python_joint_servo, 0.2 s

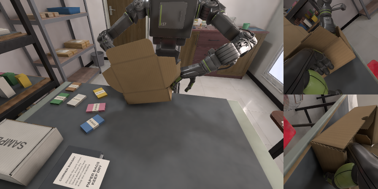R joints 35 47 -50 99 71 -38 -74, 530 -156 30, 65 1 -76, -2 100 0, 6, tips 17 39 124, 20 59 123, 4 62 123, -12 62 121, -27 65 109. L joints 61 32 -61 75 103 -67 -62, 524 84 97, 3 -20 -98, 0 98 -20, 45, tips 15 -11 124, 21 -75 125, 4 -67 123, -12 -75 121, -27 -85 109. Torso joints 380. Base. Camera 1049 15 437, -78 -17 -61, -21 98 -1
right.servo_j([0.612, 0.818, -0.879, 1.719, 1.232, -0.665, -1.287])
right.gripper.move(0.006)
right.move_thumb(0.017, 0.039, 0.124)
right.move_index(0.020, 0.059, 0.123)
right.move_middle(0.004, 0.062, 0.123)
right.move_ring(-0.012, 0.062, 0.121)
right.move_little(-0.027, 0.065, 0.109)
left.servo_j([1.058, 0.563, -1.057, 1.313, 1.799, -1.171, -1.078])
left.gripper.move(0.045)
left.move_thumb(0.015, -0.011, 0.124)
left.move_index(0.021, -0.075, 0.125)
left.move_middle(0.004, -0.067, 0.123)
left.move_ring(-0.012, -0.075, 0.121)
left.move_little(-0.027, -0.085, 0.109)
torso.move(0.380)
base.move(0.000, 0.000, 0.000)

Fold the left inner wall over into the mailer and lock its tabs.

right.servo_j([0.618, 0.806, -0.884, 1.723, 1.219, -0.668, -1.270])
right.gripper.move(0.000)
right.move_thumb(0.020, 0.071, 0.109)
right.move_index(0.020, 0.053, 0.120)
right.move_middle(0.004, 0.060, 0.123)
right.move_ring(-0.012, 0.061, 0.121)
right.move_little(-0.027, 0.066, 0.109)
left.servo_j([1.054, 0.593, -1.032, 1.354, 1.821, -1.184, -1.057])
left.gripper.move(0.055)
left.move_thumb(0.015, -0.015, 0.124)
left.move_index(0.021, -0.081, 0.126)
left.move_middle(0.004, -0.089, 0.126)
left.move_ring(-0.013, -0.081, 0.122)
left.move_little(-0.027, -0.081, 0.109)
